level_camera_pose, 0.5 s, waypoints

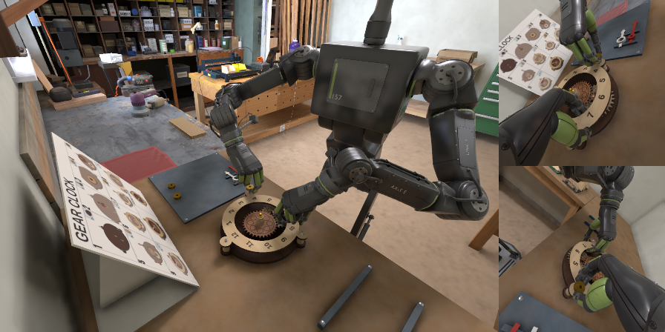R 10 442 569, 0 100 0, 65 0 -76, 17, tips 15 30 124, 24 62 125, 5 63 125, -10 42 56, -22 42 51. L 127 467 450, -2 100 0, 100 2 -5, 26, tips 15 -27 124, 24 -68 125, 6 -68 125, -10 -43 56, -22 -42 51. Base. Camera 1362, 1 54 84, 100 -2 0
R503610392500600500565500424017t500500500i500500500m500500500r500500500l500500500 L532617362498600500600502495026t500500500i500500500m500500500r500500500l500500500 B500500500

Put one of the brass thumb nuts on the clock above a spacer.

R503611392500600500565500424002t501516495i499492497m500494498l501500500 L532617362498600500600502495011t502484496i499509498m500509497
